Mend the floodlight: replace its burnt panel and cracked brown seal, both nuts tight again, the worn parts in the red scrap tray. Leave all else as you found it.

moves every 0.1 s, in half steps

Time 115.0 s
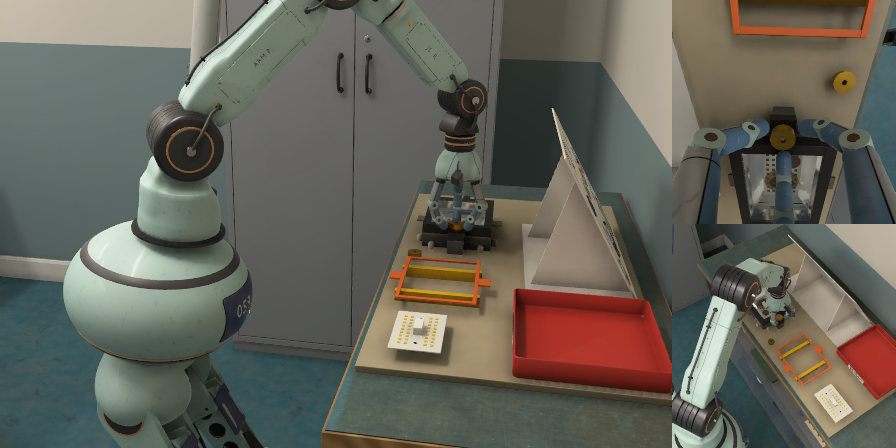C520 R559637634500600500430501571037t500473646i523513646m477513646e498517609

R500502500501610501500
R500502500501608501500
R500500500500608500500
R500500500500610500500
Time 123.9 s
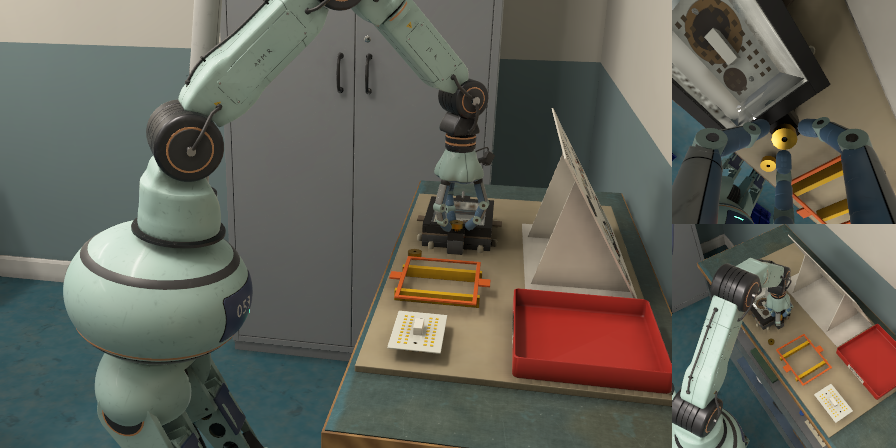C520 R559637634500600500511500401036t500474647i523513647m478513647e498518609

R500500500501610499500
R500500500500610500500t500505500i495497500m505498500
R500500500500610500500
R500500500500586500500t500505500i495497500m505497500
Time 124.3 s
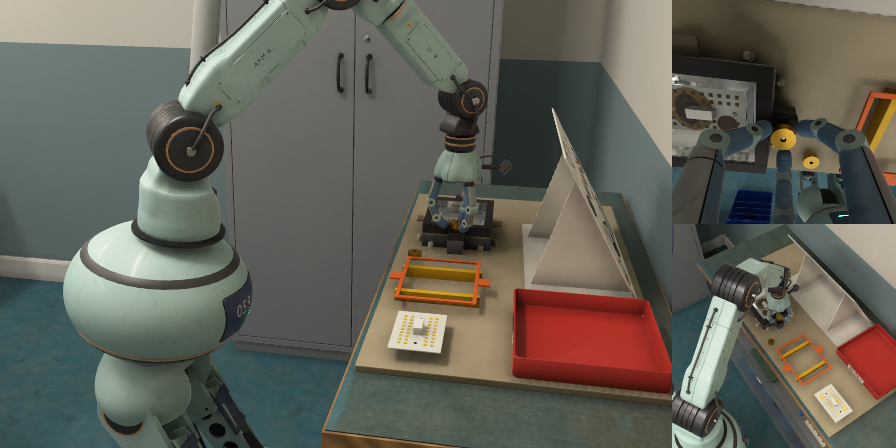C520 R559637634500600500434500425029t500478647i520511647m481512647e498518609

R500500500500540500500t500505500i495497500m505497500
Rt500500499i495497500m504497500
Rt500504498i495497498m505497498
R500502500500500500500t500513494i485492491m514491491
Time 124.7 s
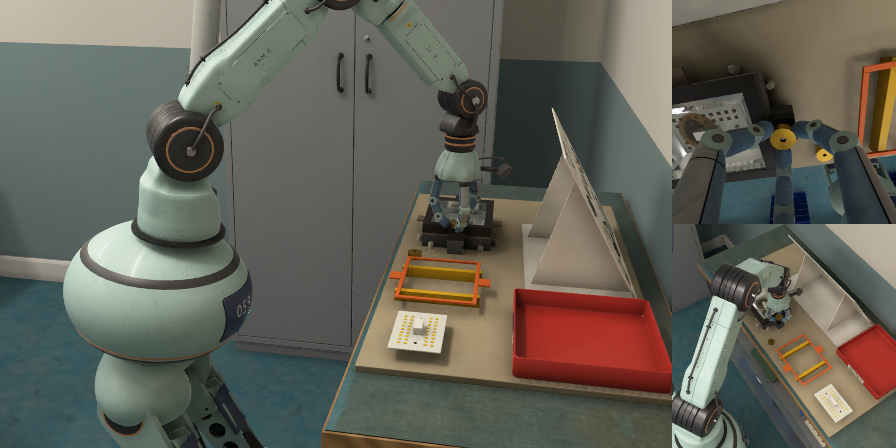C520 R559637634500600500422500438024t500479647i517509647m483510647e498518609

Rt500521490i476487484m523487484
R500500500500476500500t500522489i474485482m526485483
R500498500500432500500m525486483
R500498500500400500500
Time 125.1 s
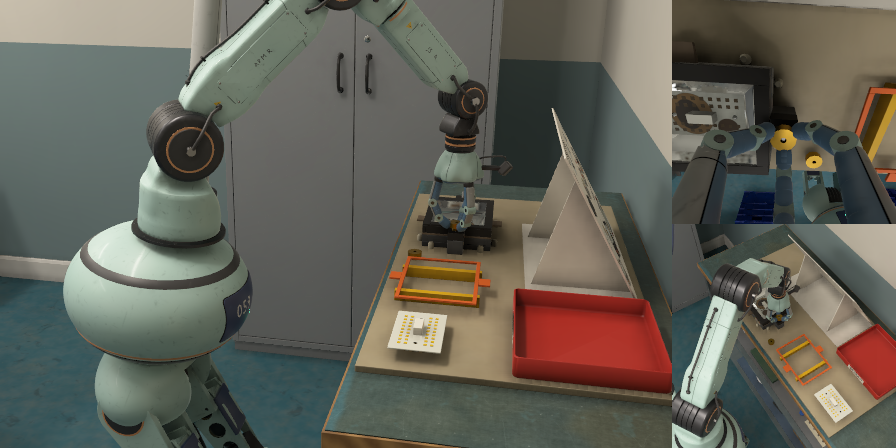C520 R559637634500600500446500416021t500481646i516509646m484509646e498518609

R500498500500392500500
R499498501500390500500
R499498501500388500500
R499498501499392499500
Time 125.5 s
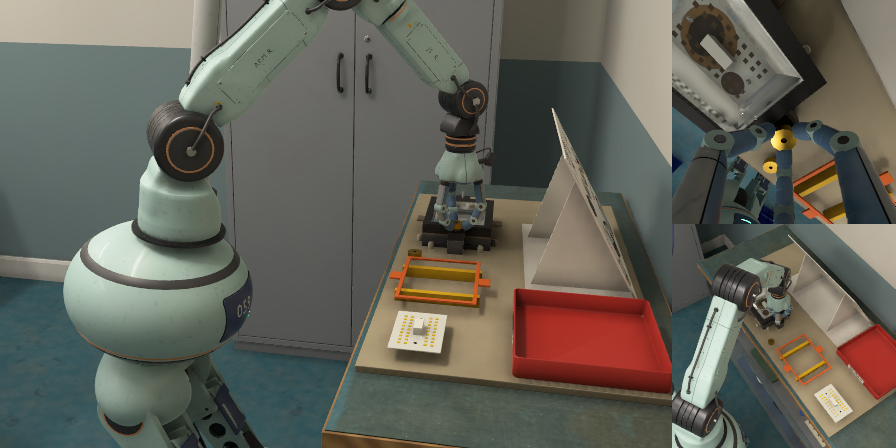C520 R560637634500600500525500403021t500481646i516509646m485509646e498518609

R497498500499390499500
R497498500499390501500
R497500500499392501500
R497500500500388500500
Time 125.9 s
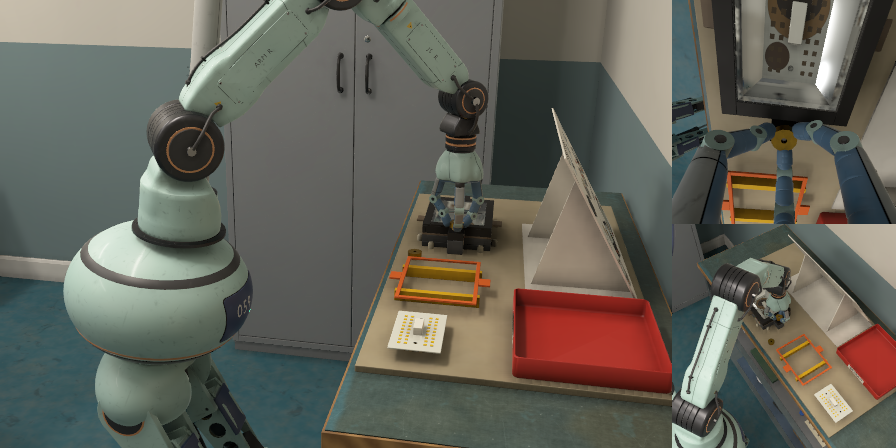C520 R560637634500600500588500453021t500481646i516510646m485510646e498518609

R497498500500388500500
R497498500499392501500
R497498500497392500500
R497498500500392500500
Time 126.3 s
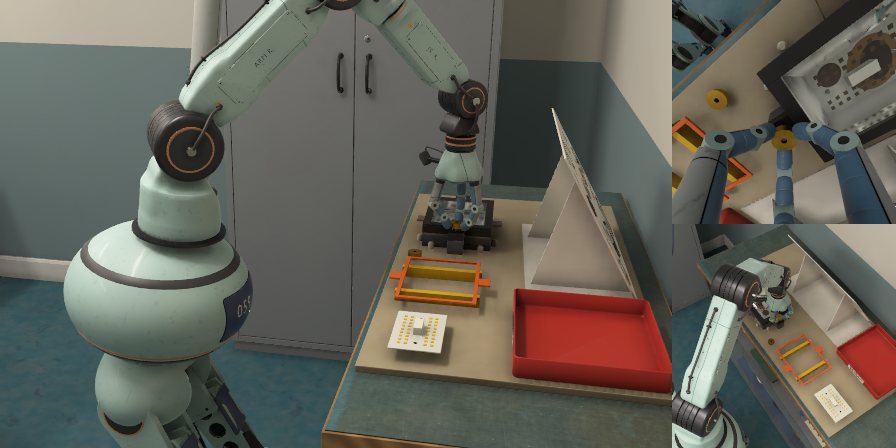C520 R560637634500600500595500532021t500482646i516510646m484510646e498518609

R497498500500392500500
R497498500499390501500
R497498500497390500500
R497500500500388500500
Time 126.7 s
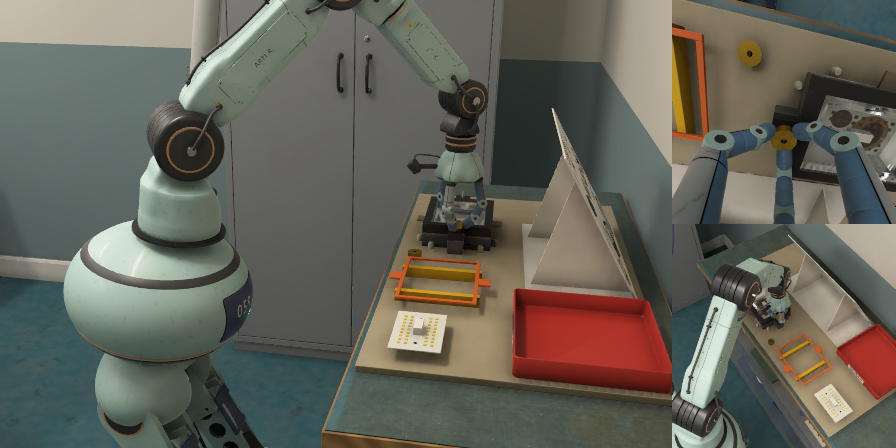C520 R560637634500600500541500591021t500481646i515510646m484509646e498518609

R497498500500390500500
R499498499500390500500
R499498499499390499500
R497498500499390499500
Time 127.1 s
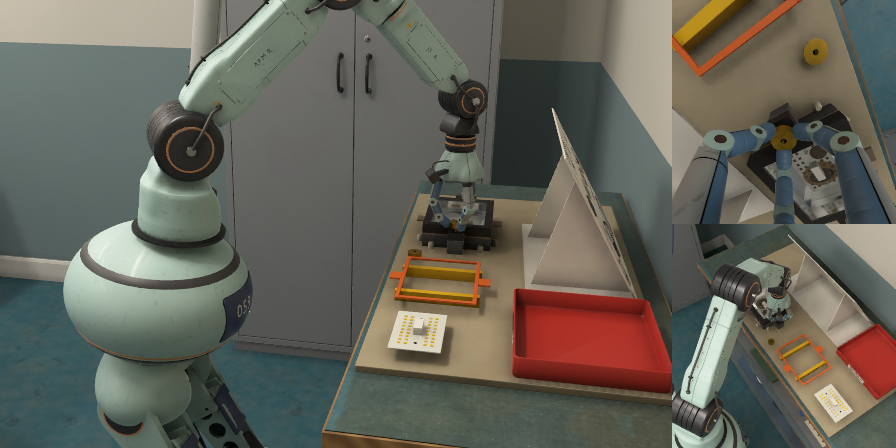C520 R560637634501600500460500592021t500481646i515510646m484509646e498518609

R497498500499392501500i476483483m526485483
R499498499499390501500
R499498499500390500500
R499498499499392499500
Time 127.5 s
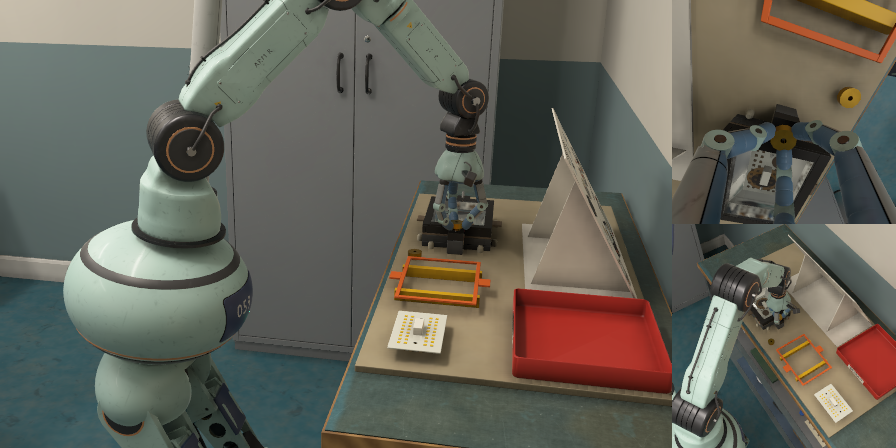C520 R559637634500600500406500533021t500481646i516509646m484509646e498518609

R499498499499392499500
R499498499500414500500t500510496i487491493m514492493
R499500499500458500500t500501500i499500500m500500501
Rt500498500i502501500m498501500
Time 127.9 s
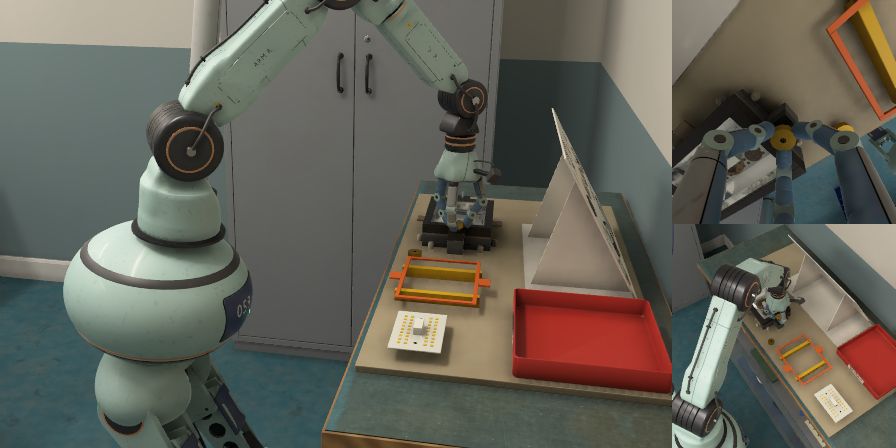C520 R559637634500600500401500485024t500479647i517510647m483510647e498517609

Rt500497500i503502500m497502500
R500500500t500495499i506503499m495503499
Rt500494500i505503500m495503500
Rt500497500
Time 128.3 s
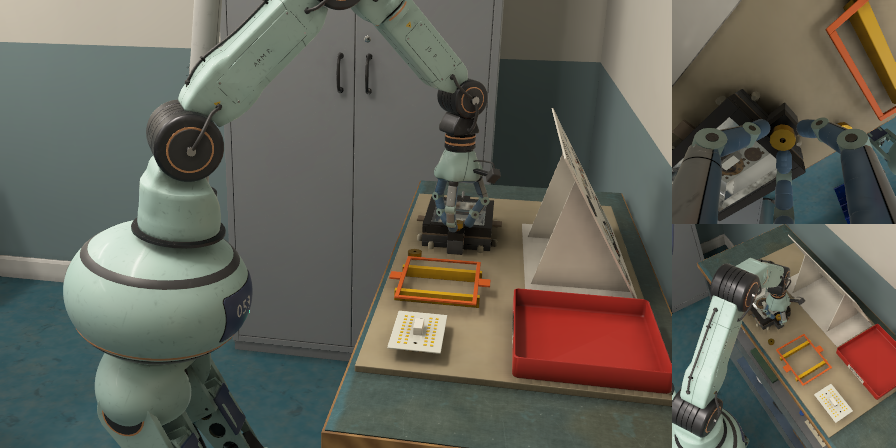C520 R559637634500600500401500485035t500473646i522512646m478513646e498517609

R500500500
R500500500500524500500
R500500500500568500500
R500500500501600501500
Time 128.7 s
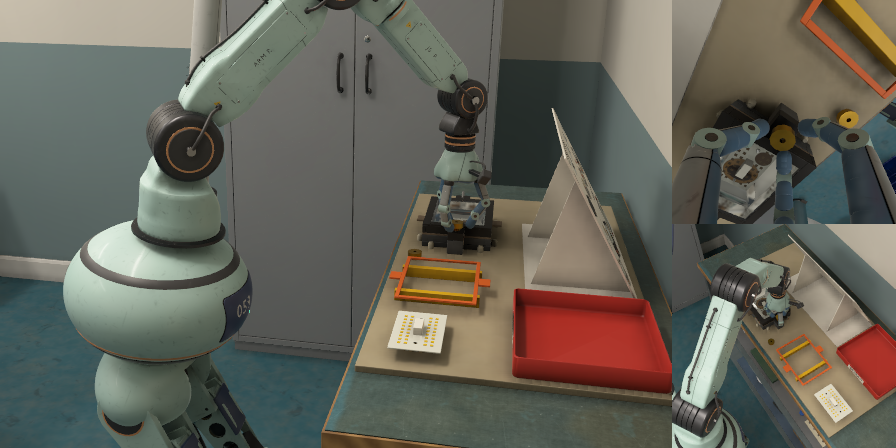C520 R559637634500600500402500518037t500473646i523513646m477513646e498517609

R500500500501606501500
R500500500500610500500
R500500500500610500500
R500500500500610500500
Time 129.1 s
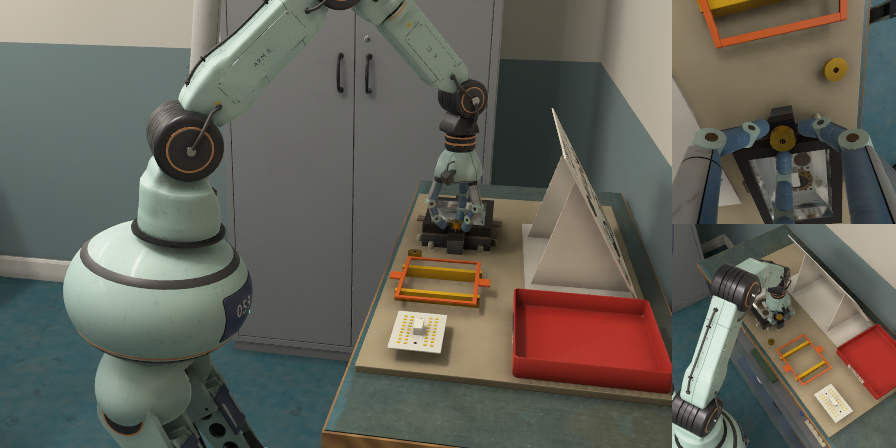C520 R559637634500600500447500585037t500473646i523513646m477513647e498518609

R500500500500608500500
R500500500500608500500
R500500500501610499500
R500500500501610499500
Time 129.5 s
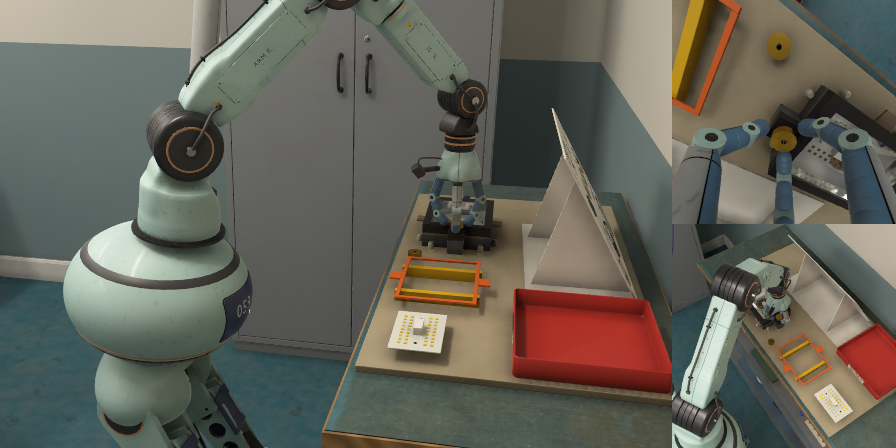C520 R559637634501600500525500597037t500473646i523513646m477513647e498517609

R500500500501610501500
R500500500501610501500
R500500500500610500500
R500500500500610500500
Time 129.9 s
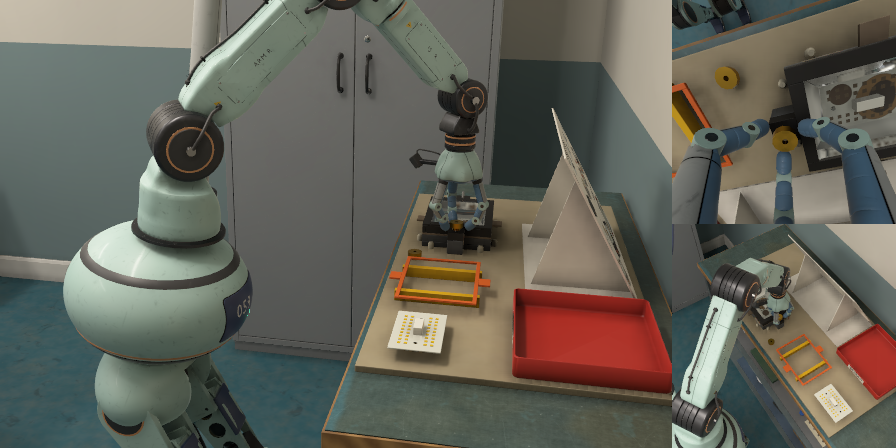C520 R559637634500600499588500547037t500473646i523513646m477513647e498517609

R500500500501608499500
R500500500501608499500
R500500500501608501500
R500500500501608501500
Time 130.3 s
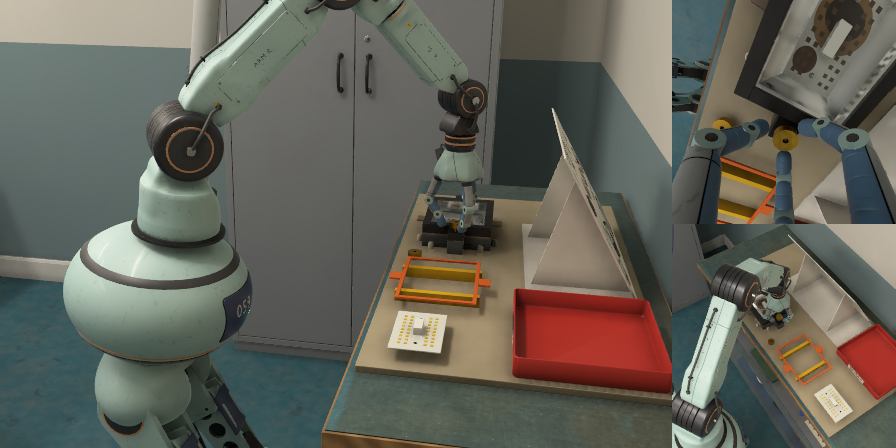C520 R559637634500600500595500468037t500473646i523513646m477513647e498518609

R500502500500610500500
R500500500500610500500
R500500500501608499500
R500500500501610499500
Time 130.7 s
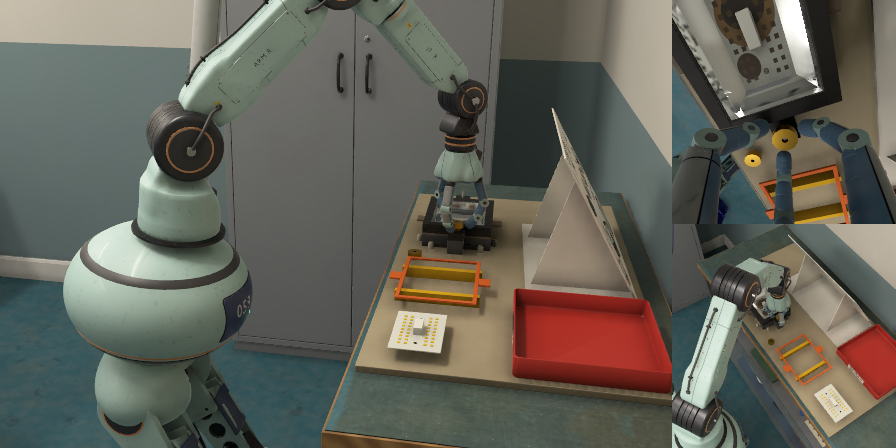C520 R559637634500600500540500408037t500473646i523513646m477513647e498518609

R500500500500610500500
R500500500500608500500
R500500500500608500500
R500500500500610500500t500505500i496498500m504498500
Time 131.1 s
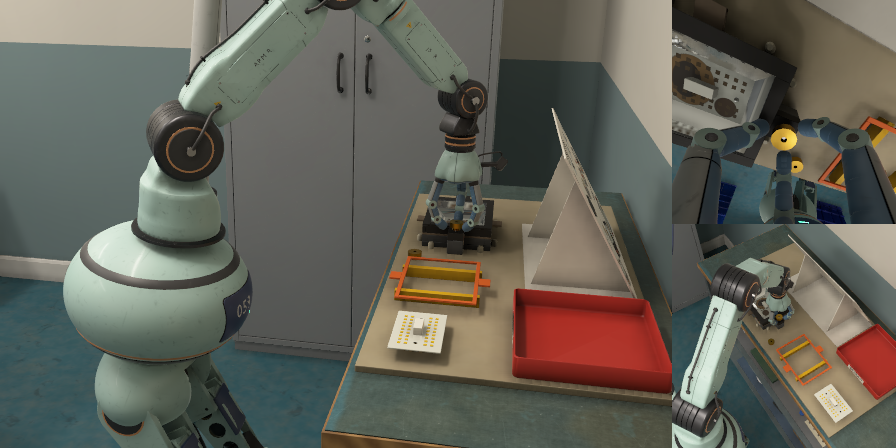C520 R559637634500600500460500408037t500474646i523513646m477513647e498518609

R500500500500610500500
R500500500501584499500t500505500i496498500m504498500
R500500500501542499500t500505500i496498500m504497500
Rt500499500i496498500m504497500
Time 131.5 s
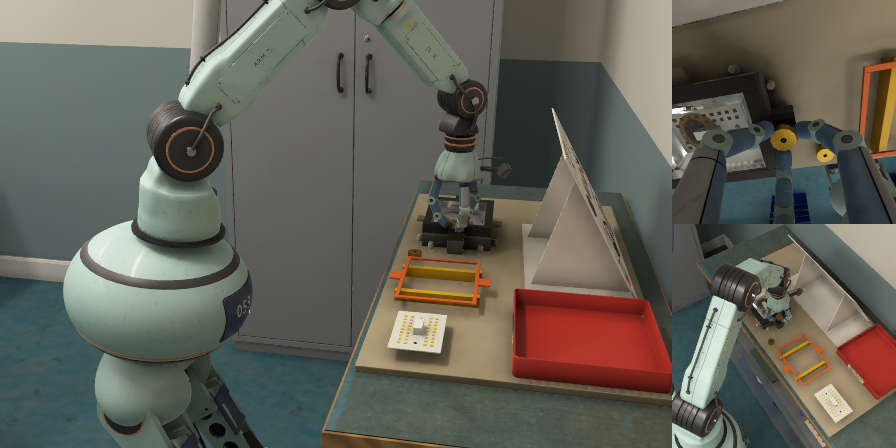C520 R559637634501600500422500438026t500479647i518510647m482510647e498517609

Rt500499500i496498500m504497500
Rt500502500i499500500m501500500
Rt500511497i490494495m510495495
Rt500518492i481489488m519489488
R500502500t500520490i477487485m523487485
hold
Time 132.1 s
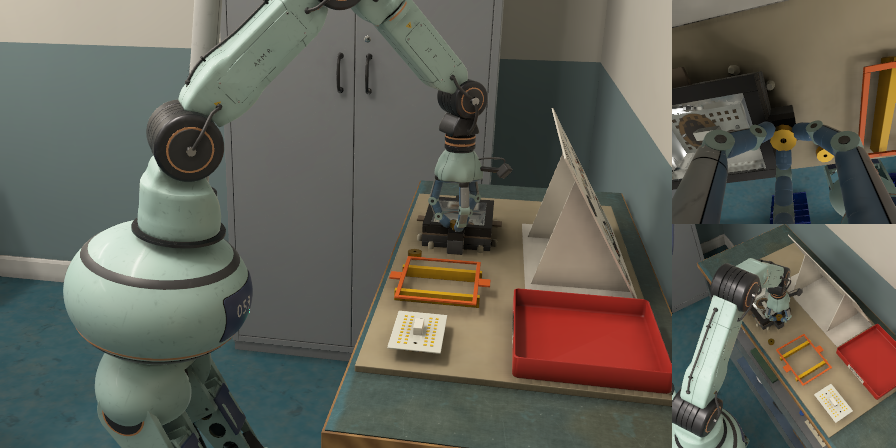C520 R559637634501600500422500438021t500481646i516510646m484509646e498518609

Rt500518491
Ri479487487
Rm522488487
R500500500499492501500
R500500500499454501500
R500500500500414500500
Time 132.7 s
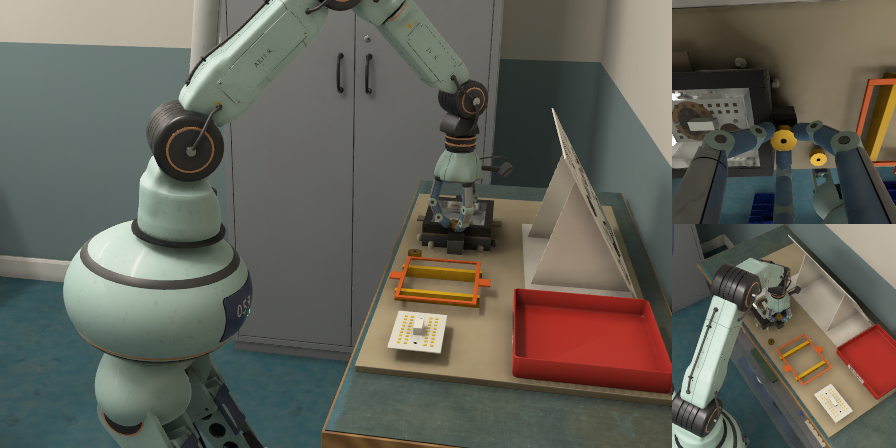C520 R559637634500600500438500421021t500481646i516510646m484509646e498518609

R500500500500394500500t500519490i477486485m523488485
R500500500500390500500t500521489i475485483m525486483
R500500500500390500500
R500500500500392500500t500520489
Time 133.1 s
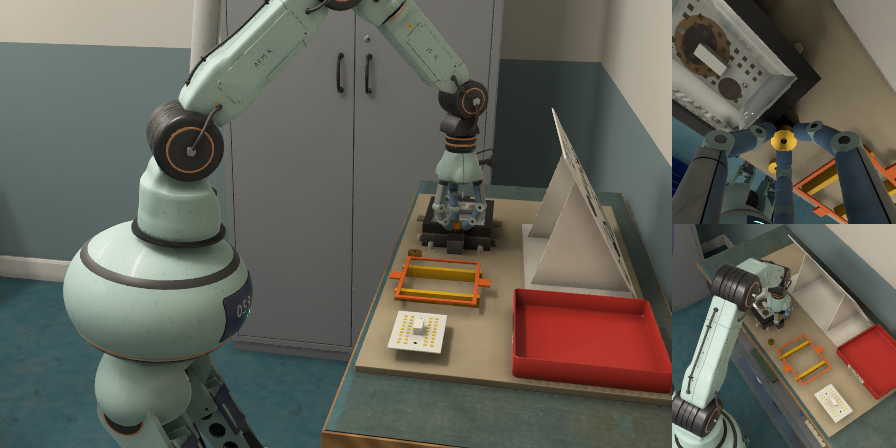C520 R559637634500600500516500401021t500481646i516510646m484509646e498518609

R499500501500390500500
R499500501499392499500
R497500500499390499500
R497500500499390501500
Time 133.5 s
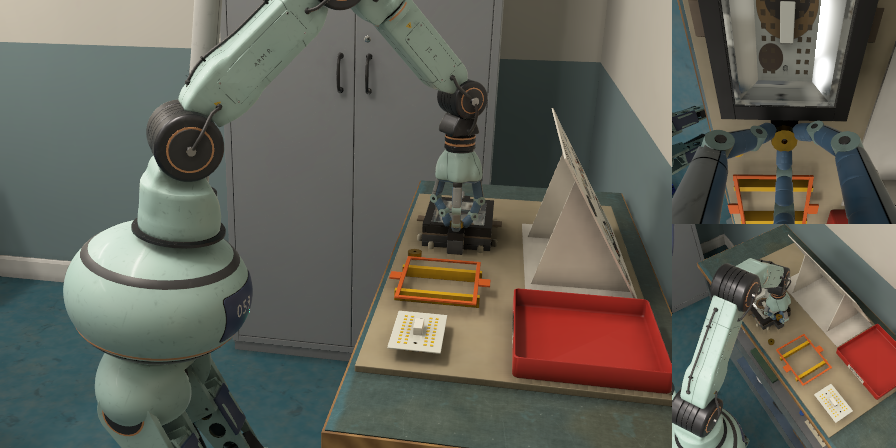C520 R559637634501600500583499444021t500482646i516511646m485510646e498518609

R500500500499392501500
R500500500500390500500
R497498500500392500500
R497500500499390501500
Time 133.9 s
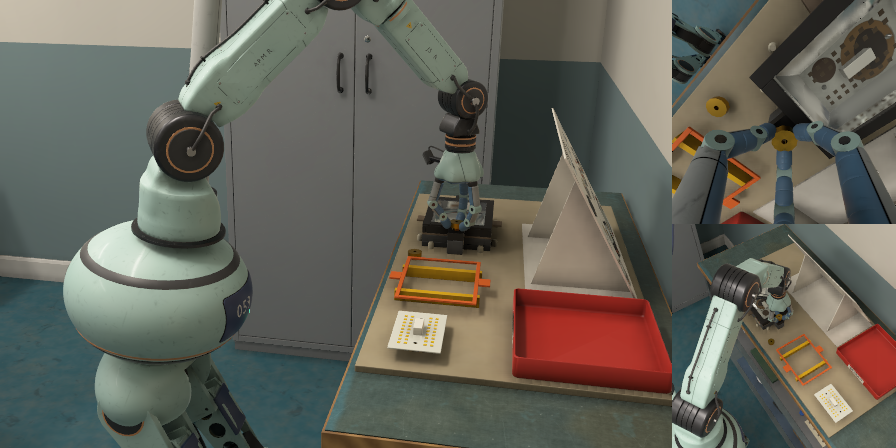C520 R559637634500600500598500522021t500482646i515511646m484510646e498518609

R499500501499388501500m525487484
R497500500500390500500
R497500500500392500500
R497500500499390499500
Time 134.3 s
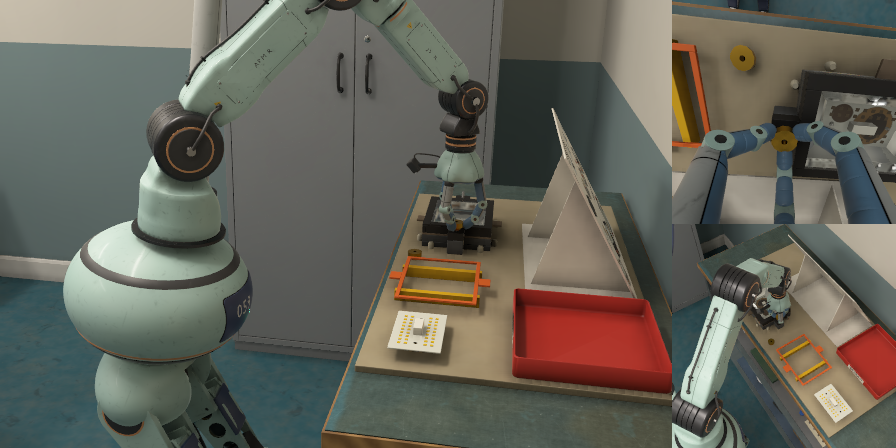C520 R560637634500600500550500587021t500482646i515511646m484510646e498518609

R499500501499390499500
R497498500499392501500
R497500500499390501500m526486483
R497500500499392501500
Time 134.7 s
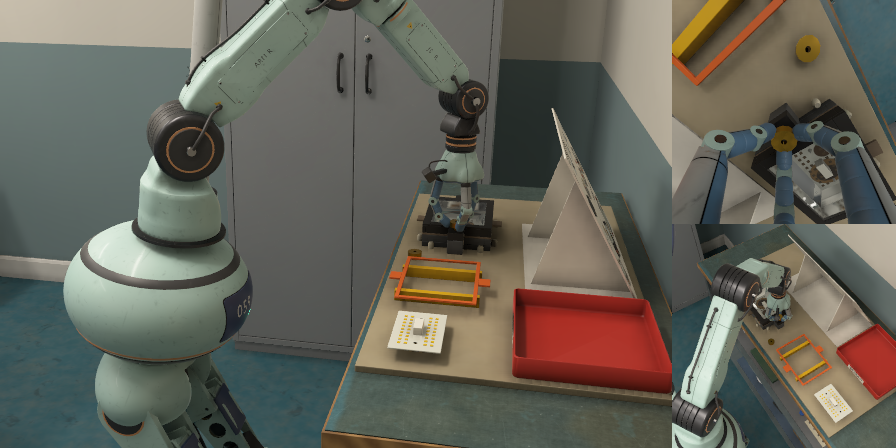C520 R560637634500600500471500596021t500482646i515510646m484510646e498518609

R497498500499392499500
R497500500499388499500
R497500500500390500500
R499500499499392501500
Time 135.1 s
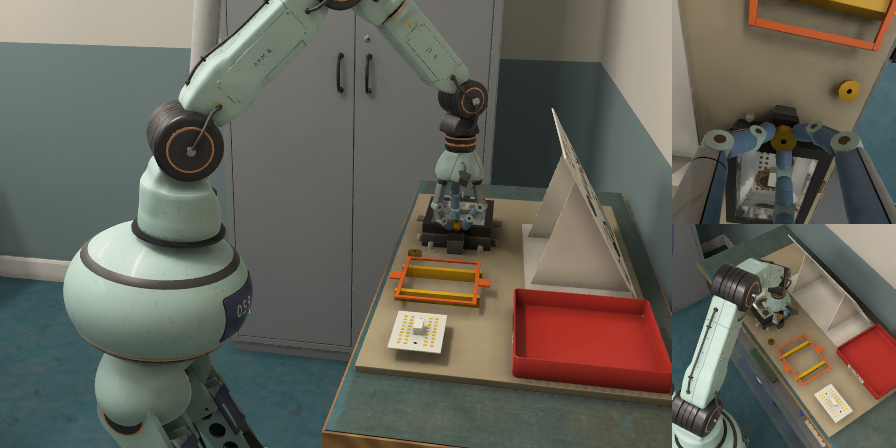C520 R560637634500600500410500543021t500481646i515510646m484509646e498518609

R499500499497390500500
R497500500499398499500t500515493i481489489m521490488
R499500499500438500500t500505498i493496497m507497497
R499500499500476500500t500499500i501501500m499501500
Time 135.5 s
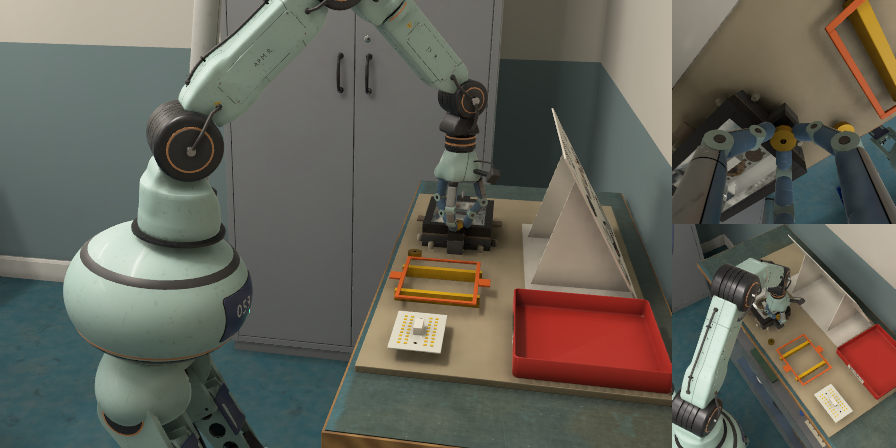C520 R559637634500600500401500486023t500480646i516510646m483509646e498518609

Rt500497500i503502500m497502500
Rt500496500i504502500m496503500
R500500500t500495500i506503500m495504500
Rt500495500i505502500
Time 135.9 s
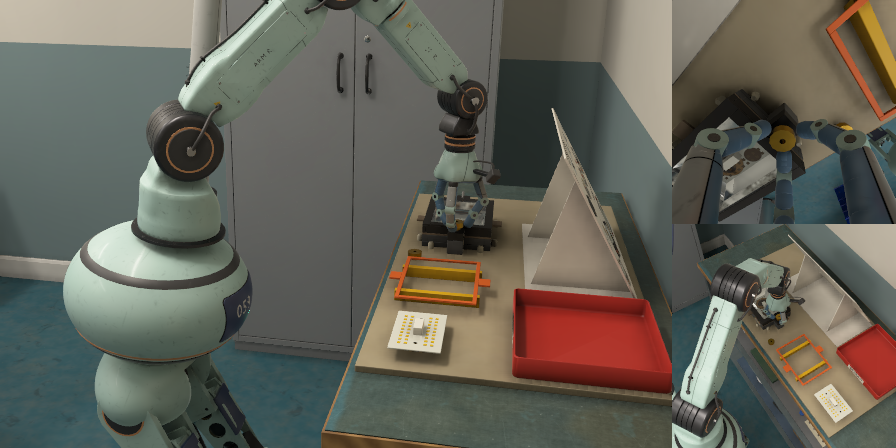C520 R559637634500600500401500485034t500475646i521513646m479513646e498518609

Rt500498500m498501500
R500500500500508500500
R500500500500546500500
R500500500501586501500
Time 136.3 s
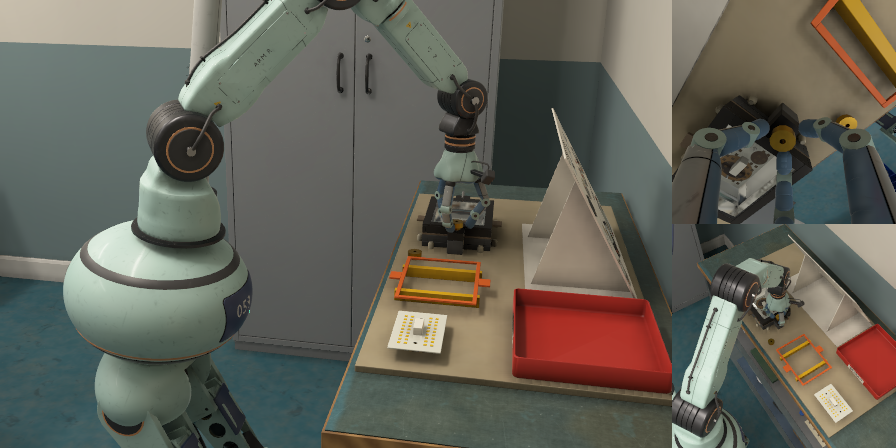C520 R559637634500600500400500509037t500473646i523514646m477513646e498518609

R500500500501606501500
R500500500500610500500
R500500500500612500500
R500500500500610500500
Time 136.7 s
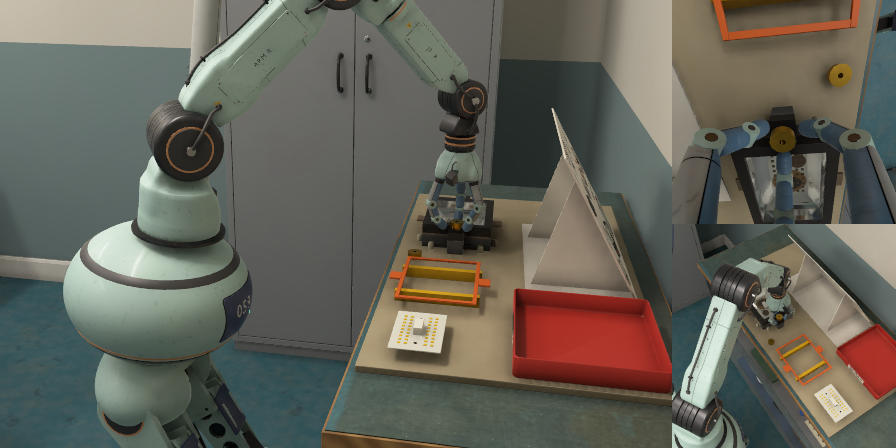C520 R559637634500600500439500579037t500473646i523514646m477513646e498518609

R500500500500610500500
R500500500500608500500
R500500500501610499500
R500500500501610499500
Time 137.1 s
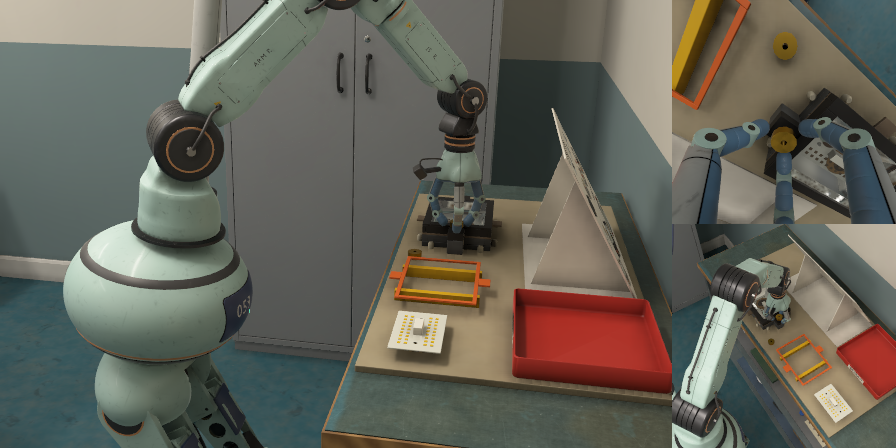C520 R559637634501600500517500599037t500473646i523514646m477513646e498517609

R500500500501608501500
R500500500501610501500
R500500500500610500500
R500500500500612500500
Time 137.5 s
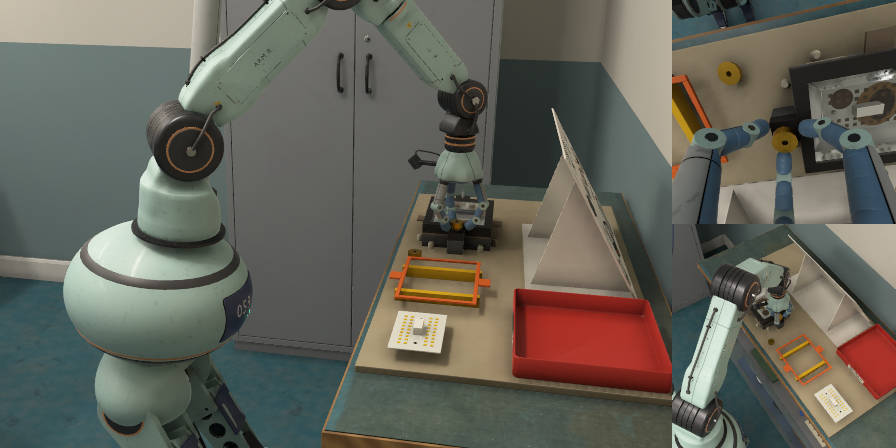C520 R559637634500600499584500554037t500473646i523514646m477513646e498518609

R500500500501610499500
R500500500501610499500
R500500500501610501500
R500500500501610501500t500504500i497498500m503498500
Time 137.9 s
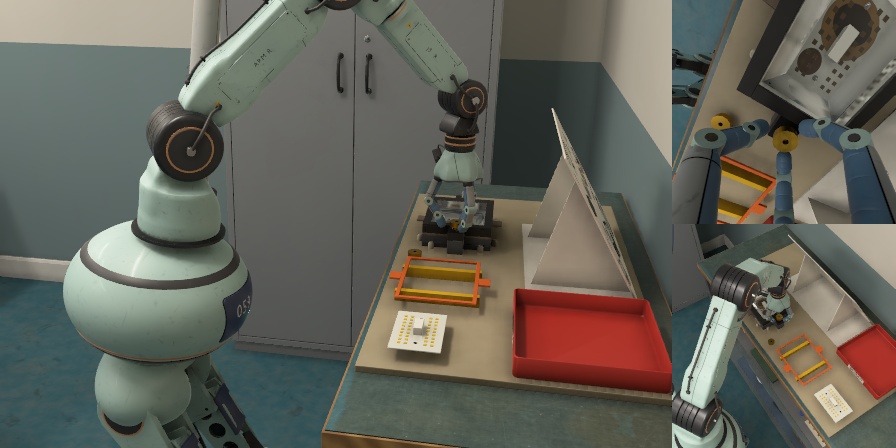C520 R559637634500600500597500474037t500474646i523514646m478513646e498518609

R500500500501610499500
R500500500501602499500t500504500m503498500
R500500500500564500500t500504500i497498500m504498500
R500500500500524500500t500504500
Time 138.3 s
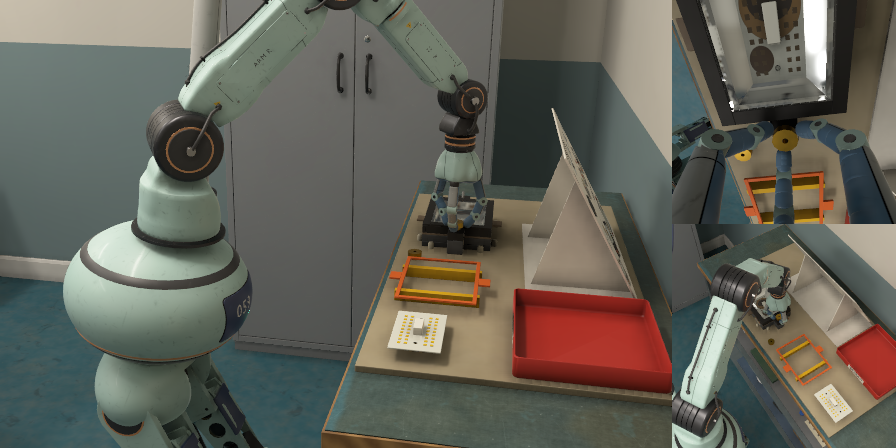C520 R559637634500600500565500424027t500479646i520511646m482511646e498518609

Rt500504500i497498500m504498500
Rt500499500i501500500m504498500
R500500500500492500500t500504498i495497498m505497498
R500500500500454500500t500513494i484491492m515491492
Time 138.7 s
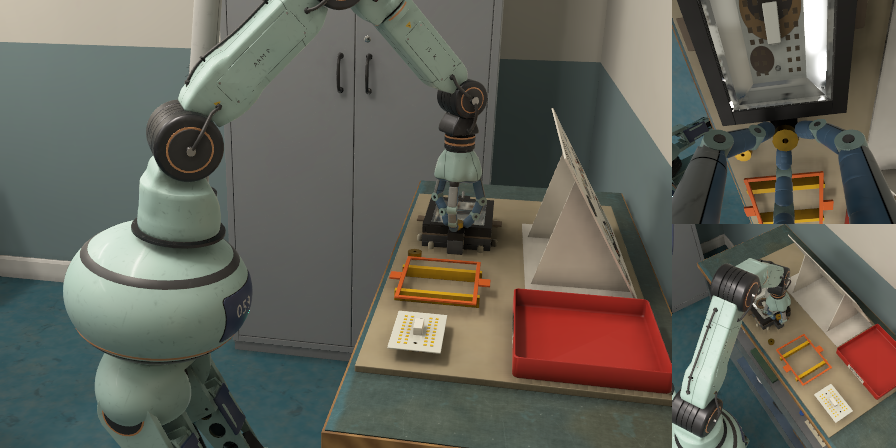C520 R559637634500600500570500429024t500481646i519511646m483509647e498517609

R500500500500412500500t500516493i481489490m518490489
R500500500499394501500t500515493i481488489m519490489
R501498501499390501500t500516492i480486487m522490487
R501498501500388500500t500518491i477484485m524489485
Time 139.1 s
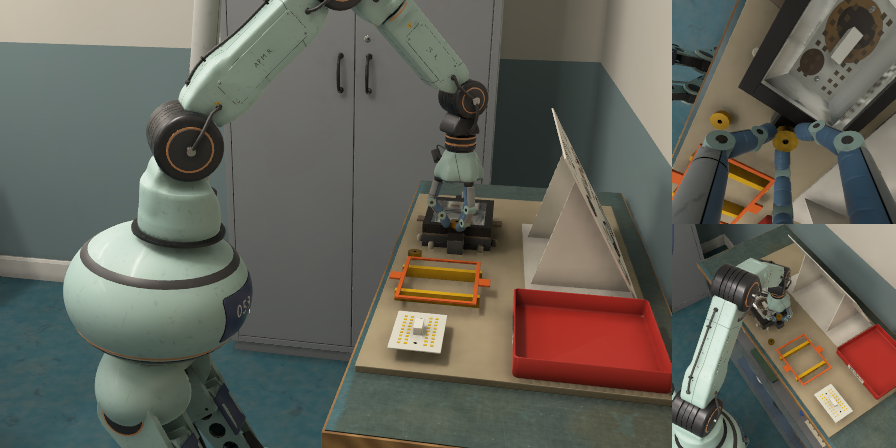C520 R559637634500600500600500499022t500482646i517512645m483507646e498518609

R500500500500388500500t500519490i477483485m526489484
R500498500499390499500
R500498503499392499500t500518490m527490484
R500498503500390500500
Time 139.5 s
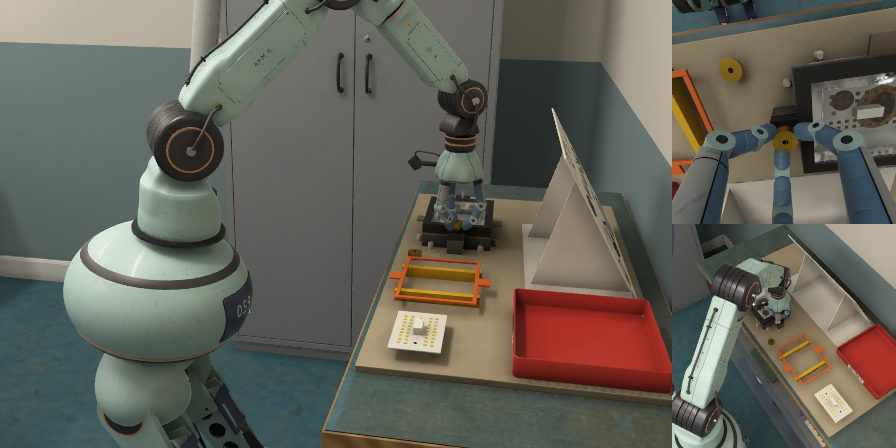C520 R559637634500600500569500573021t500483646i517511645m483507646e498518609

R499498501500388500500
R499498501500388500500
R497498503499388501500m528491483
R497498503499388501500
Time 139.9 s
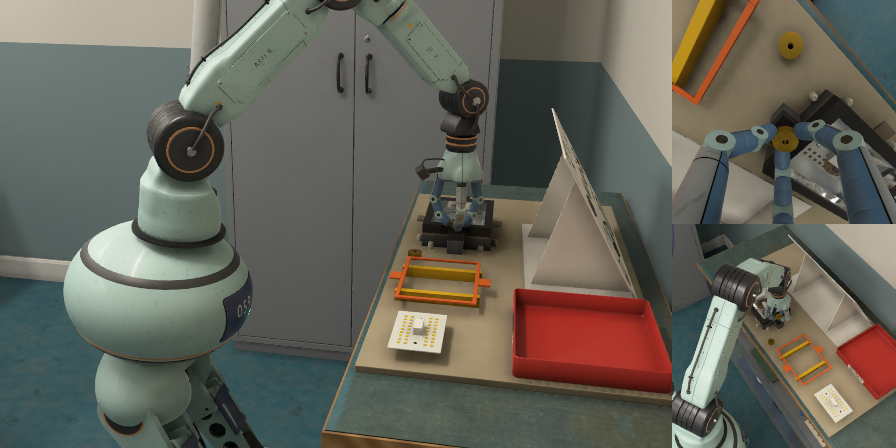C520 R560637634500600500491500600021t500483646i517510645m483508646e498518609

R497498503500390500500
R496500501500390500500
R496500501499390499500
R496500501499390499500m527492484
